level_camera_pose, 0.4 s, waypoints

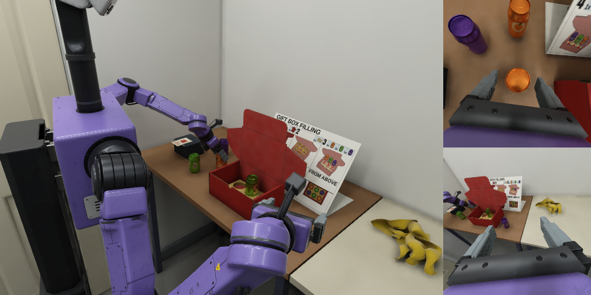R 149 374 480, 46 35 82, 87 -1 -49, 94. L 1 635 1244, 47 84 27, 50 0 -87, 79. Base. Camera 1565, 0 43 90, 100 -1 0
R537593370546535582587499451094 L500659561547584527550500413079 B500500500

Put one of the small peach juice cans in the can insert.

L501661562547584527550500413025
